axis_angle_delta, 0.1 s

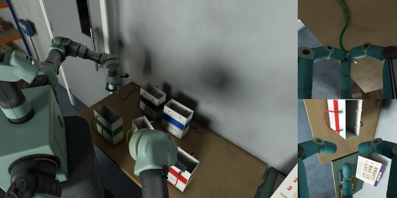R 438 -199 1219, 45 25 -86, 89 -6 45, 40, tips 0 -28 132, 24 14 132, -24 14 132. L 395 496 954, 3 2 -100, 46 -89 0, 9, tips 0 14 133, 9 -8 131, -9 -8 132. Base. Camera 224 -480 1801, 29 67 -68, 94 -35 6

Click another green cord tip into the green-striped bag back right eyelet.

right position: 0.0 0.0 0.0; rotation: 0.63 0.74 -0.25 0.1; gripper: 4.0; thumb: 0.0 0.0 0.0; index: 0.0 0.0 0.0; middle: 0.0 0.0 0.0
left position: 4.7 2.3 4.5; rotation: 0.56 -0.83 0.00 3.2; gripper: 0.0; thumb: 0.0 -0.5 -0.2; index: -0.2 0.4 -0.2; middle: 0.2 0.4 -0.3
base: 0.0 0.0 0.0
